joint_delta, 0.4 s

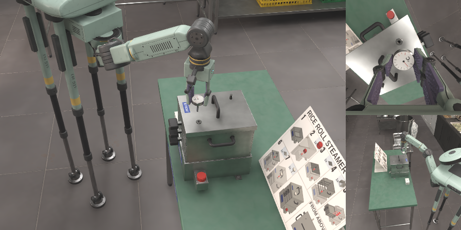R joints 37 119 -79 52 -71 116 91, 802 -66 336, -1 1 -100, -93 -37 1, 41. Torso joints 617. Base. Camera 1440 -833 1125, -53 54 -65, 72 69 -1

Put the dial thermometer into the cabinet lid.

R489485481476476481472491 B500500500
